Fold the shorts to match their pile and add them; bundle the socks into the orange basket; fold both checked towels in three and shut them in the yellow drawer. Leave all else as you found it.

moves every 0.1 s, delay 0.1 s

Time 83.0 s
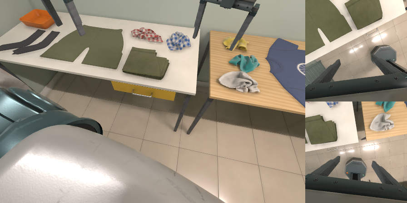C558 R552580366500600500586500450128e601524297 L410583389500600500586500450128e360527321 E530558

hold
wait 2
R498504491500500500497
R495510483500499500490
R491518472500498500500
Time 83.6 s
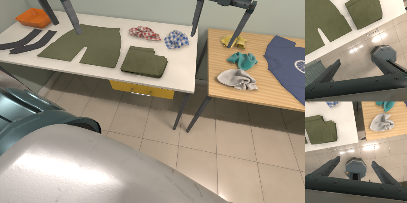C558 R551581365500600500587500450118e603525297 L409583389500600500587500450128e359527320 E530558

R488524464500497500492
R485529456500497500500
R483533451500497501492
R482534448500497501500
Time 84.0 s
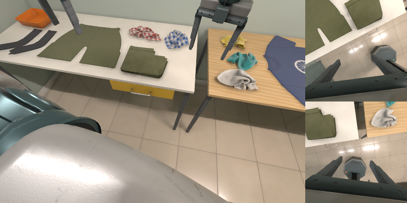C558 R548588355501600500588499453110e607528295 L409582389500600500587500450128e359527320 E530558

R482536447500497501492
R482536447499497500500
R481536447499496500492
R481535448499496500500e504518500
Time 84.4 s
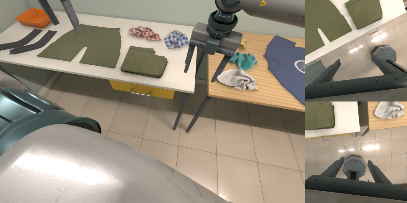C558 R540603335500600501590500456086e614536292 L409582389500600500587500450128e359527320 E530558

R481535448499496501492e502519501
R482536447499497501500e500520502
R482536447500497501492
R482536447500497500500
